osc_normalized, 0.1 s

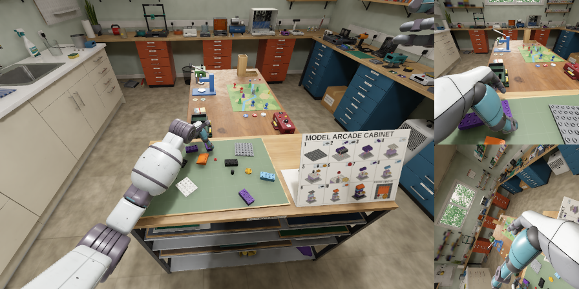R 520 -417 615, 72 69 -12, 61 -70 -38, 119, tips 21 -14 152, 30 130 154, 6 130 155. L 822 -11 62, 12 -49 -86, -98 -22 -1, 52, tips 22 -9 153, 22 -107 154, 8 -55 93. Camera 140 -6 670, 72 -5 -69, -7 -100 0

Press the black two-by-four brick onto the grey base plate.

[0.000, 0.000, 0.000, 0.000, 0.000, 0.000, -1.00, 0.000, 0.000, 0.000, 0.000, 0.000, 0.000, 0.000, 0.000, 0.000, -0.015, -0.014, 0.042, 0.000, 0.000, 0.048, 0.13, 0.000, 0.000, 0.000, 0.000, 0.000, 0.000, 0.000, 0.000, 0.000]
